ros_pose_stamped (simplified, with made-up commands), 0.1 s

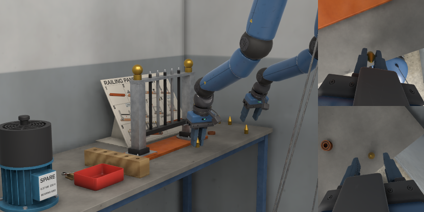R 502 -399 78, 44 -25 -86, -49 -87 0, 56. L 507 18 49, 23 -12 -97, -49 -87 0, 19. Base. Camera -434 1479 483, 60 -78 -17, -79 -61 -1
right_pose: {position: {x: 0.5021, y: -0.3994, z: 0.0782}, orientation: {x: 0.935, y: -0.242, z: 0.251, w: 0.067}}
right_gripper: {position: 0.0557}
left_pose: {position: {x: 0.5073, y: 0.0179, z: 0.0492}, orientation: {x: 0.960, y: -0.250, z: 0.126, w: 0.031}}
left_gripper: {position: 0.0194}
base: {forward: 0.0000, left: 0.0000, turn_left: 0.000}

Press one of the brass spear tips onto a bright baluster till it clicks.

right_pose: {position: {x: 0.5018, y: -0.3993, z: 0.0785}, orientation: {x: 0.935, y: -0.242, z: 0.251, w: 0.067}}
left_pose: {position: {x: 0.5112, y: 0.0197, z: 0.0874}, orientation: {x: 0.960, y: -0.250, z: 0.125, w: 0.030}}
left_gripper: {position: 0.0000}
